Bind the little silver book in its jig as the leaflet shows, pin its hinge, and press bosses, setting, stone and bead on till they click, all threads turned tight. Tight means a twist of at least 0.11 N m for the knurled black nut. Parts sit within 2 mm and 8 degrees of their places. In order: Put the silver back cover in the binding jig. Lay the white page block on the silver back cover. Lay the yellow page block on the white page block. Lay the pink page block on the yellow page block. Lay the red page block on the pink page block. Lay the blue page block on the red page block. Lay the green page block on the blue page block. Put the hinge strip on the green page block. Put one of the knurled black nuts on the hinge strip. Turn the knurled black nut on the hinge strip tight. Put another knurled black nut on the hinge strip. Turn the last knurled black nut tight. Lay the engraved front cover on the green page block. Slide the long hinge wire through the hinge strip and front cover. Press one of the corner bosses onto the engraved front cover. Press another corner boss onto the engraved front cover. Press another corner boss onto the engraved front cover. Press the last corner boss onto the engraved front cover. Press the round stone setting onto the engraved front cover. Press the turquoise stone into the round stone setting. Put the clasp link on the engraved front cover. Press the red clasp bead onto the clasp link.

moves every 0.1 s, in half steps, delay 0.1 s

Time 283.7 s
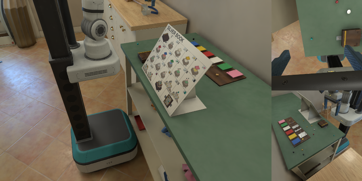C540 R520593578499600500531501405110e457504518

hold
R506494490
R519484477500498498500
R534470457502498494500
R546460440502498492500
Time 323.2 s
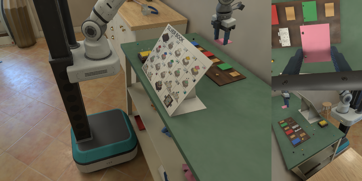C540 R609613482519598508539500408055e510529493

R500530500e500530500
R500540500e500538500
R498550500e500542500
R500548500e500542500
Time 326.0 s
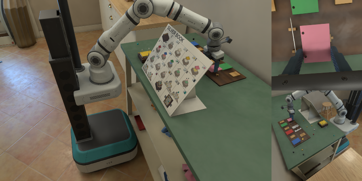C540 R608654484518598506537499407055e510572494

R466436565484512513500
R455430574484512513500
R449434576484512513500
R441442578486512511500
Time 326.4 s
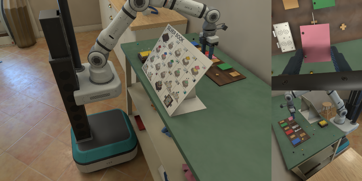C540 R600641498510599493530490405055e504567502

R435450578486510509500
R429460577488506508500
R423470577490506506500
R417484575494504504500
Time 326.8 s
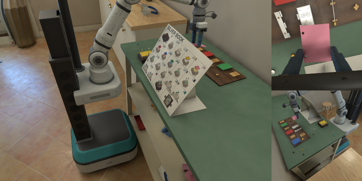C540 R585631514503598482525482405055e495561511

R413494571496502500500
R412506567498500498500
R408514563498498496500
R406518557500498494500
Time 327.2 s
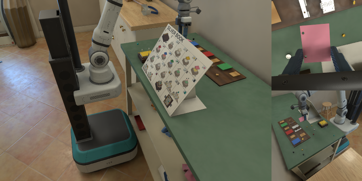C540 R567631529504598479524479405055e481554515

R402520552502498492500
R398520544506498492500
R397518534508496492500
R393516516512496492500
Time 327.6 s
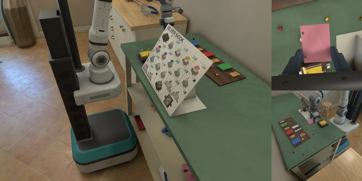C540 R546636539510598481524479405055e463549514

R394514498516494493500
R399512472520494493500
R408510453522492495500
R420514447522492495500
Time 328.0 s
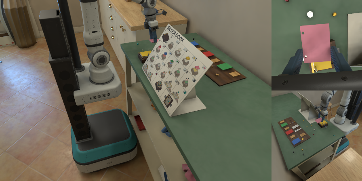C540 R524639536517598493527489404055e441546504

R436518456518494495500
R457522470512496496500
R479520485506498500500
R492514494
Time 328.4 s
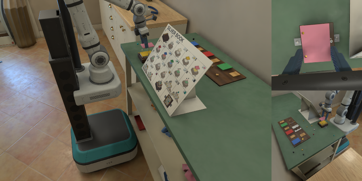C540 R512643528520598506531500405055e421549497

R498506498
R500502500
hold
hold
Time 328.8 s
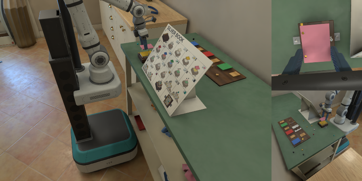C540 R512644528519598506531500405055e421549497

hold
R500516500
R500530502
R500532502500498498500
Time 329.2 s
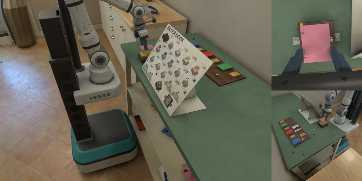C540 R512647528519598506531500405055e421549497

R500526502
R498522500
R500518500
hold
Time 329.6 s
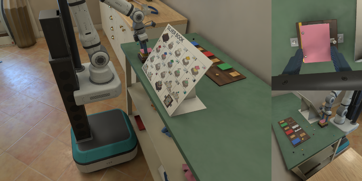C540 R512652528520598506531500405055e424548498

hold
hold
R500500498498500506500
R502500498498502508500
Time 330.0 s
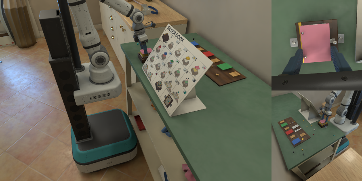C540 R512652528520598507531500405055e425548498

hold
R500498502498500502500
hold
R500500502
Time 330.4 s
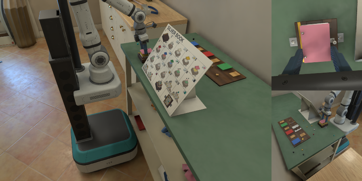C540 R512652528517598505531499405055e427548499

R498502500
R498500498
R500500498
hold
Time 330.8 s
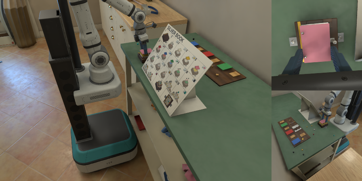C540 R512653528517598505531499405055e427548499

hold
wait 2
R500510500
R500518500
R500518500
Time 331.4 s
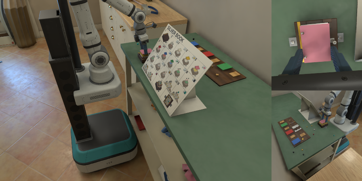C540 R512653528517598505531499405055e427548499

R500510500500500500511
hold
hold
hold
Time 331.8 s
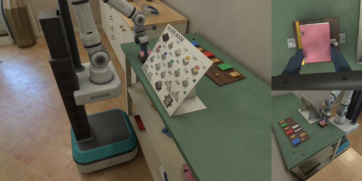C540 R512656528517598505531499405056e429547500

hold
hold
R500498500
R500478500
R502458502
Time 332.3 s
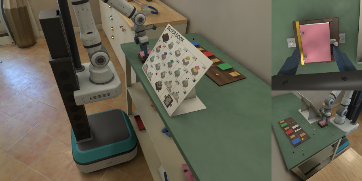C540 R512655528517599505531499405066e429547500

R510450506
R525458515498500500500
R555474534494500500500
R580488549492500502503
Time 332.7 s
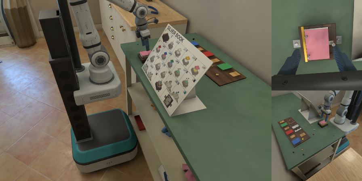C540 R515646530517598504531498405066e427548499

R596500554490498502500
R600504548492498502500
R605502536494498502500
R609500522496498502500
